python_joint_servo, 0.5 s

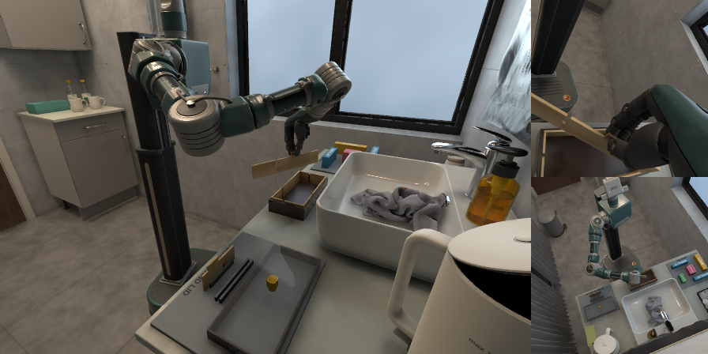R joints 63 42 -55 89 107 -105 -85, 475 -137 185, 0 0 -100, -69 73 0, 0, tips 15 39 124, 24 54 126, 6 54 125, -9 38 59, -21 40 53. Torso joints 717. Base. Camera 556 -849 426, -21 88 -42, 97 23 0
arm.servo_j([1.099, 0.728, -0.964, 1.559, 1.875, -1.828, -1.476])
arm.gripper.move(0.000)
arm.move_thumb(0.015, 0.039, 0.124)
arm.move_index(0.024, 0.054, 0.126)
arm.move_middle(0.006, 0.054, 0.125)
arm.move_ring(-0.009, 0.038, 0.059)
arm.move_little(-0.021, 0.040, 0.053)
torso.move(0.717)
base.move(0.000, 0.000, 0.000)

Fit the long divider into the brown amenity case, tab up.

arm.servo_j([1.327, 0.477, -1.396, 1.339, 1.948, -1.828, -1.910])
arm.move_thumb(0.016, 0.051, 0.120)
arm.move_index(0.022, 0.047, 0.123)
arm.move_middle(0.005, 0.050, 0.123)
arm.move_ring(-0.010, 0.038, 0.060)
